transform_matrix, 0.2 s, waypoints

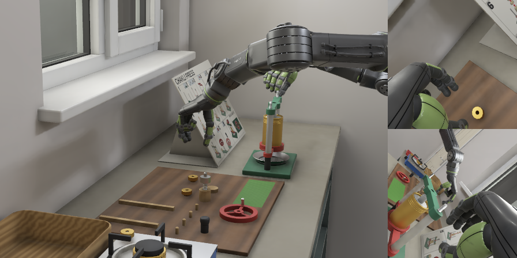R 549 -78 207, 12 58 -81, -15 81 56, 30, tips 15 25 124, 21 70 125, 4 70 125, -12 70 122, -28 72 109. L 569 330 132, 1 1 -100, -100 -3 -1, 46, tips 15 -16 125, 24 -78 126, 6 -77 125, -10 -40 66, -22 -39 59. Base. Camera -394 1657 588, 57 -78 -25, -80 -60 2
right matrix: -0.982 -0.148 0.115 0.549 -0.054 0.812 0.581 -0.078 -0.179 0.564 -0.806 0.207; gripper: 0.030; thumb: 0.015 0.025 0.124; index: 0.021 0.070 0.125; middle: 0.004 0.070 0.125; ring: -0.012 0.070 0.122; little: -0.028 0.072 0.109
left matrix: 0.032 -0.999 0.009 0.569 -0.999 -0.032 0.006 0.330 -0.006 -0.009 -1.000 0.132; gripper: 0.046; thumb: 0.015 -0.016 0.125; index: 0.024 -0.078 0.126; middle: 0.006 -0.077 0.125; ring: -0.010 -0.040 0.066; little: -0.022 -0.039 0.059
base: 0.000 0.000 0.000

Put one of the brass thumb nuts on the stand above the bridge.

right matrix: -0.982 -0.148 0.114 0.549 -0.054 0.811 0.582 -0.078 -0.179 0.566 -0.805 0.207
left matrix: 0.018 -1.000 0.010 0.573 -1.000 -0.018 0.004 0.344 -0.004 -0.010 -1.000 0.087; gripper: 0.047; thumb: 0.015 -0.015 0.125; index: 0.025 -0.079 0.125; middle: 0.006 -0.076 0.125; ring: -0.010 -0.040 0.065; little: -0.021 -0.039 0.060
